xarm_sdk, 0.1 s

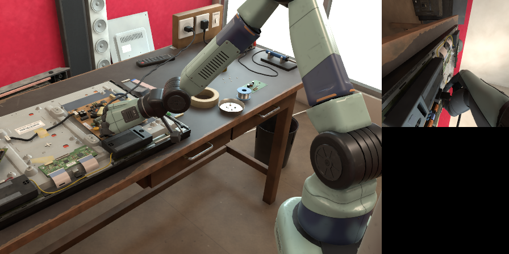R 301 556 71, 57 58 -58, -71 70 1, 6, tips 8 34 122, 15 65 125, 7 45 63, -10 43 56, -22 42 51. Camera -618 308 686, 84 2 -55, 4 -100 3
arm.set_servo_cartesian([300.6, 556.3, 70.5, 179.4, 54.6, -135.3])
arm.set_gripper_position(53)
arm.move_thumb(7.5, 33.7, 122.4)
arm.move_index(15.0, 64.7, 125.2)
arm.move_middle(6.7, 44.7, 62.7)
arm.move_ring(-9.9, 43.1, 56.2)
arm.move_little(-21.8, 41.7, 50.5)

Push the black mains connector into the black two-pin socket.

arm.set_servo_cartesian([301.6, 556.0, 64.1, 180.2, 53.8, -134.6])
arm.set_gripper_position(0)
arm.move_thumb(20.2, 71.2, 102.4)
arm.move_index(23.5, 22.4, 101.2)
arm.move_middle(6.6, 44.8, 62.7)
arm.move_ring(-10.0, 43.3, 56.2)
arm.move_little(-21.4, 41.7, 50.4)
